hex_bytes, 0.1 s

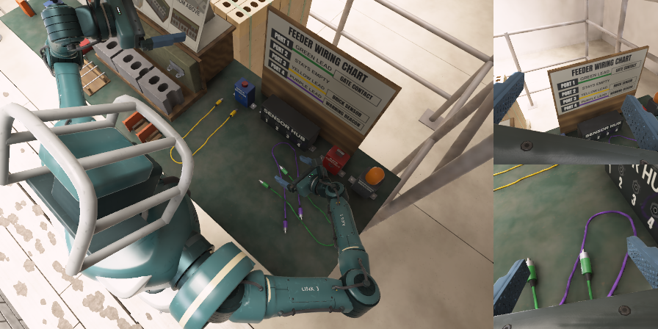R 158 992 418, -54 55 63, 76 1 65, 110. L -164 479 567, 87 23 44, 38 27 -88, 110. Base. Camera 1071, 0 92 40, 100 0 0

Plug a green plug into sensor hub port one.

7AF81284C7F48008075D1800800800800800800000800800800
